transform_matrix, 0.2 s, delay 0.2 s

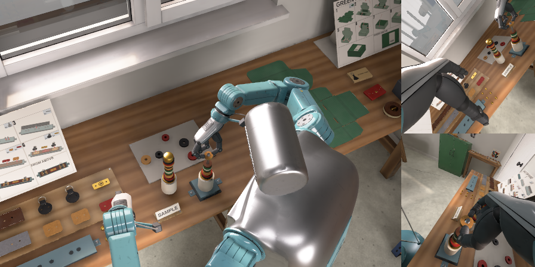R 350 -112 210, -29 21 -93, 58 81 0, 13, tips 17 27 107, 18 66 108, 6 45 63. L 382 272 355, 0 0 -100, -71 70 0, 96, tips 15 12 123, 21 -106 124, 4 -106 125. Base. Camera -52 675 1558, 29 -51 -81, -84 -54 4
right matrix: -0.761 0.580 -0.289 0.350 0.541 0.815 0.210 -0.112 0.358 0.004 -0.934 0.210; gripper: 0.013; thumb: 0.017 0.027 0.107; index: 0.018 0.066 0.108; middle: 0.006 0.045 0.063
left matrix: -0.702 -0.712 0.001 0.382 -0.712 0.702 0.004 0.272 -0.004 0.002 -1.000 0.355; gripper: 0.096; thumb: 0.015 0.012 0.123; index: 0.021 -0.106 0.124; middle: 0.004 -0.106 0.125
base: 0.000 0.000 0.000

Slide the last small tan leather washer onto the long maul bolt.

right matrix: -0.760 0.581 -0.292 0.351 0.541 0.814 0.212 -0.112 0.361 0.003 -0.933 0.167; gripper: 0.000; thumb: 0.017 0.032 0.104; index: 0.019 0.059 0.106
left matrix: -0.702 -0.712 0.001 0.383 -0.712 0.702 0.004 0.271 -0.004 0.002 -1.000 0.354
